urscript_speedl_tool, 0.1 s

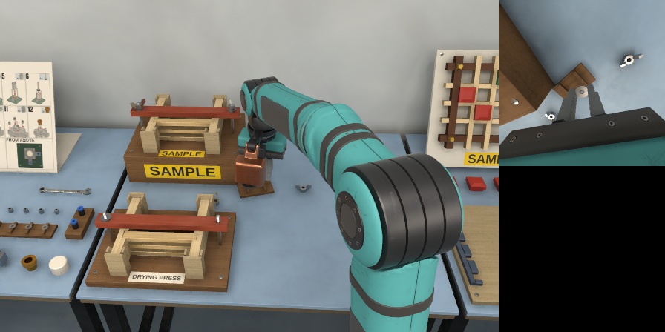R 17 745 894, 0 100 0, 96 0 -28, 22. Camera 802, -1 63 78, 100 2 0

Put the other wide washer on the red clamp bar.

speedl(in_tool([-0.243, -0.032, -0.132, -0.02, 0.00, 0.33]), a=5)
rq_move(223)
